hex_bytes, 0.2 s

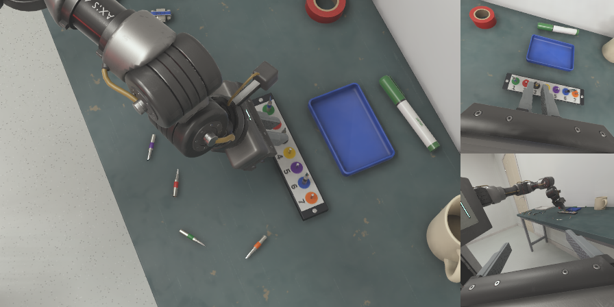R -264 864 -193, 18 7 98, 98 -2 -17, 110. L 96 960 403, 57 78 25, 40 0 -92, 16. Camera 1012, 3 93 36, 100 -3 0

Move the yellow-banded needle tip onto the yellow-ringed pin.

8008008008008008000007F6801891800800800DA4
